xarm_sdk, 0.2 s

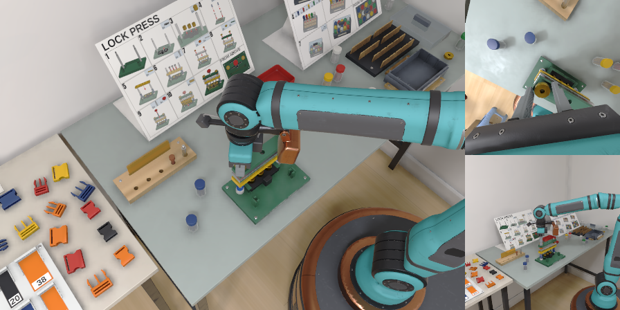R 519 93 150, 0 0 -100, 41 -91 0, 36. Camera 304 525 949, 26 -47 -84, -88 -48 0
arm.set_servo_cartesian([518.8, 93.2, 150.4, 179.9, -0.1, 24.0])
arm.set_gripper_position(280)

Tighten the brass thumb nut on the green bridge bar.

arm.set_servo_cartesian([518.8, 93.4, 150.4, 179.9, 0.0, 26.2])
arm.set_gripper_position(334)
